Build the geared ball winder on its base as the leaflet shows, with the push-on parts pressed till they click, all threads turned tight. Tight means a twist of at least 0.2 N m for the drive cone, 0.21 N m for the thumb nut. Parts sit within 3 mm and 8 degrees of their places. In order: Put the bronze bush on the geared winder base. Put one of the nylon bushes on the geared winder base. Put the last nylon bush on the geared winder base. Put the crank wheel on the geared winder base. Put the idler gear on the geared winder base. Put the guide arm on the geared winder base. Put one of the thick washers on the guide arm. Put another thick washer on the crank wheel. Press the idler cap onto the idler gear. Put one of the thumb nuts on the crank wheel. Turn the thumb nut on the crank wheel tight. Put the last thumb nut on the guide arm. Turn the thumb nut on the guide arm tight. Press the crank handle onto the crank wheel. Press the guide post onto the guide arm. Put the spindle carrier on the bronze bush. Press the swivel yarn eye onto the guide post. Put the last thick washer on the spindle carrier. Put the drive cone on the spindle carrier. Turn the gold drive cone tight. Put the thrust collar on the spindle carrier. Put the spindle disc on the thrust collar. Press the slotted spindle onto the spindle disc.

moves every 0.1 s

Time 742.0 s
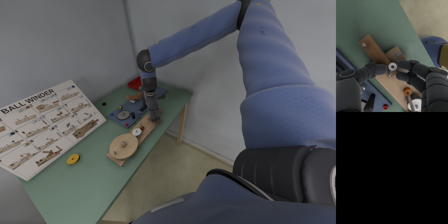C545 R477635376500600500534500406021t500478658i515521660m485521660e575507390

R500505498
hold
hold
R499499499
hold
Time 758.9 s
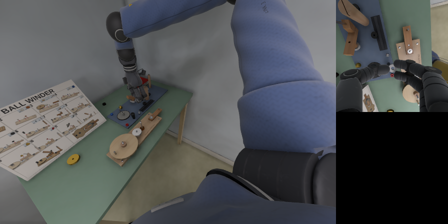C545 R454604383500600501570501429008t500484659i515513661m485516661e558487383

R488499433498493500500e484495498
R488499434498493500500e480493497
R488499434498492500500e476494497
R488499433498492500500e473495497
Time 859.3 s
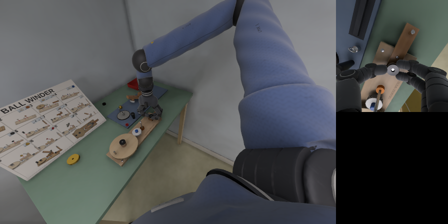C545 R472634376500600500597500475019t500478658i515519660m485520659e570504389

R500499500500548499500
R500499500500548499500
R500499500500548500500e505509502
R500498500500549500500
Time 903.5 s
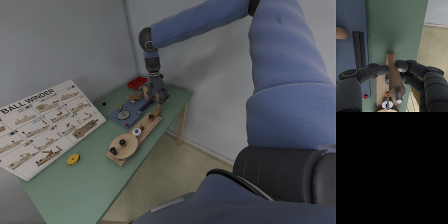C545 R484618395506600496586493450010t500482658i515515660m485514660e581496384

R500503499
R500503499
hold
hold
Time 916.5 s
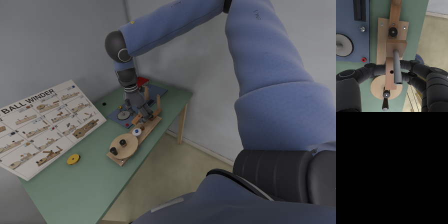C545 R462615357505600497588494453022t500476658i515521660m485521660e556493387

hold
R500500498
hold
hold
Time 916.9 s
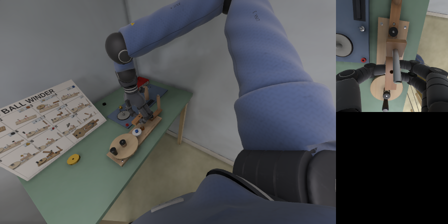C545 R462616357505600497588494453022t500476658i515521660m485521659e556494387

R500501499
R500504499
R500507498
R500509498
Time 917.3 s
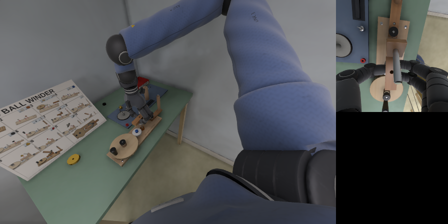C545 R462617357505600497588494453022t500476658i515521659m485521659e555495387

R500513499
R500515499
R500514498
R500513498
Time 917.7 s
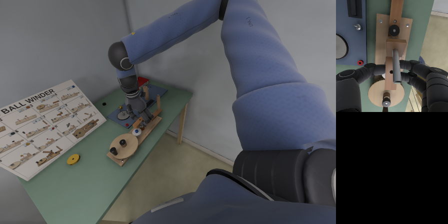C545 R462623356505600497588494453022t500476658i515521659m485521659e554499389

R500511498e498507503
R501510498e498506502
R500508498
R500506499
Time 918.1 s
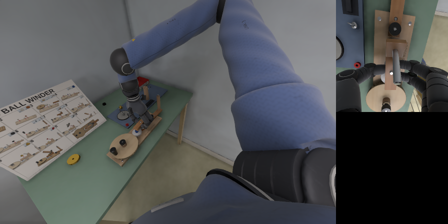C545 R462628357505600497588494453022t500476658i515521659m485521659e552501390

hold
R500500498
hold
hold
Rt500508496i500493497m500493497
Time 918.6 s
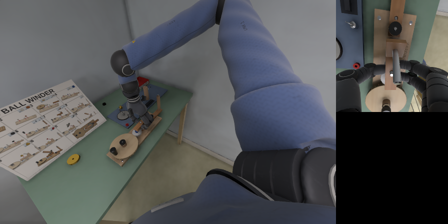C545 R462629356505600497588494453023t500475658i515521659m485521659e552502390

Rt500503499i500498499m500497499
Rt500499500i500501500m500501500
Rt500498500i500502500m500502500
Rt500497500i500503500m500503500
R500499499t500497500i500504500m500504500
Rt500497500
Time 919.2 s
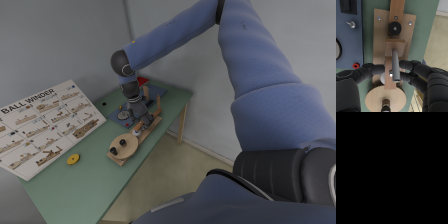C545 R462629357505600497588494453031t500472659i515525660m485525659e552502390

hold
Rt500499500i500502500m500502500
hold
Rt500501500
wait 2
R499492499
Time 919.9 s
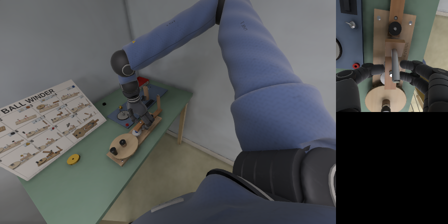C545 R462629357505600497588494453034t500471659i515527660m485527660e552502390

R499484499
R500476499
R500470499
R499462501500501500500e511479490
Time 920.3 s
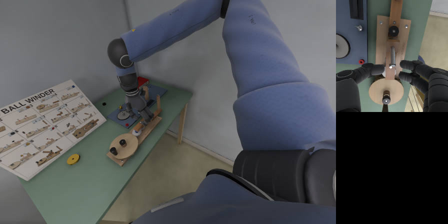C545 R462618357505600497588494453034t500471659i515527660m485527660e555497388

R498459503500505500500e512477488
R496467507500517500500
R495478510500529500500e510494496
R495486515500535500500e506486492
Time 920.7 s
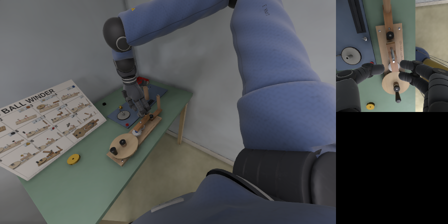C545 R460606361503600496571495429034t500471659i515527660m485527660e560490384

R494489517501536500500e505488493
R493492519501536500500e505499498
R493496520501536500500e504507503
R493497522501536500500
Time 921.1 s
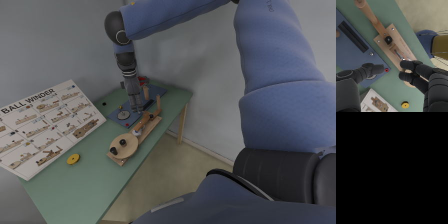C545 R458603369501600496524496403034t500471659i515527660m485527660e561487383

R493498521501535500500
R493500521501535499500
R492500521502536499500e497507504
R492501521502536499500e495504502
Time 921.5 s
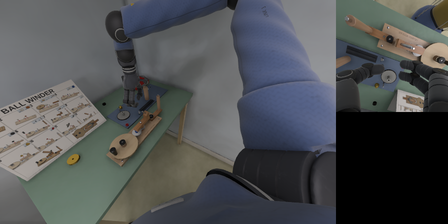C545 R455604379499600497472497404034t500471659i515527660m485527660e561491385

R493502520502535499500e493494497
R494505518502535499500e492496499
R494507516502535499500e493505504
R494513513501535500500e494515508
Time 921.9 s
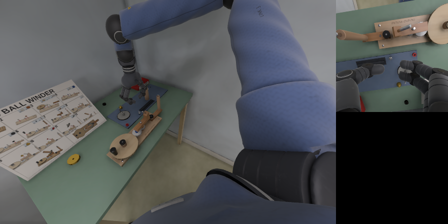C545 R452607387500600499427499431034t500471659i515527660m485527660e557490385

R496518511501532500500e495519509
R497527507501519500500e494521510
R498535502501507500500e494524511
R499534500e495523510
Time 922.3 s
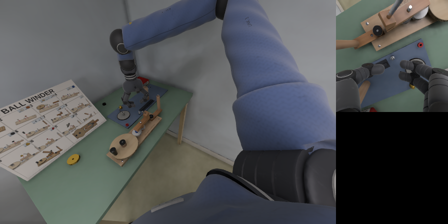C545 R451620390500600500413500451034t500471659i515527660m485527660e554498389

R500528499e496517507
R500518498e498513505
R500511498e499510504
R500505498
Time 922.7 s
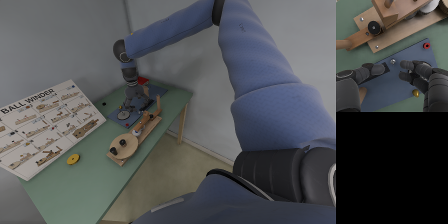C545 R451627390500600500413500451034t500471659i515527660m485527660e553503391

hold
hold
hold
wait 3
R500506499t500505500i500495500m500496500
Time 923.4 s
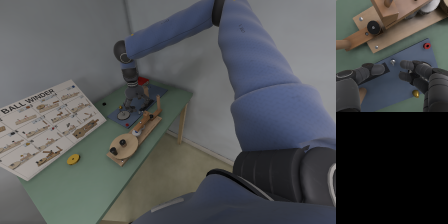C545 R451628390500600500413500450034t500471659i515527660m485527660e553504391

R500515499
R500522499t500505500m500496500
R500523499t500503500i500495500m500496500
R500519498500500500500t500502500i500495500m500496500
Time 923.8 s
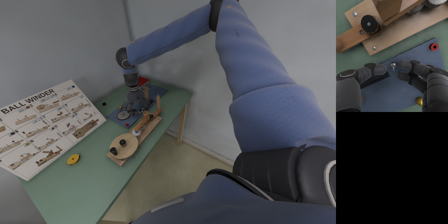C545 R451635390500600500413500450024t500476659i515523660m485523660e551509393

R500513498t500502500m500496501e498509503
R500506499t500499500i500501500m500500501e498503501
Rt500502498i500498499m500498499e499501500
Rt500502500i500500501m500498500
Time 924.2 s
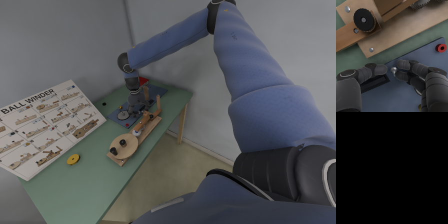C545 R451640390500600500413500450020t500477658i515519660m485520660e550511393

Rt500503498i500497499m500497498
Rt500502501i500498501m500497501
Rt500504500i500495500m500496500
R499498498t500504501m500496501
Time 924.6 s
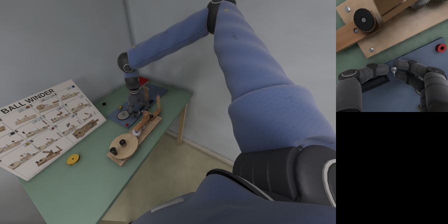C545 R451640390500600500413500450012t500482658i515516660m485516660e551510393

Rt500504500i500495500m500495500
Rt500504500i500495500m500495500
Rt500504500i500495500m500495500
Rt500499500i500495500m500500499
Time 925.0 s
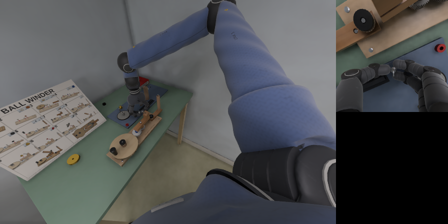C545 R451640390500600500413500450004t500485659i515511660m485512661e550510393

Rt500500499i500500499m500499499
Rt500502498i500499498m500498498
Ri500500499
Rm500498500
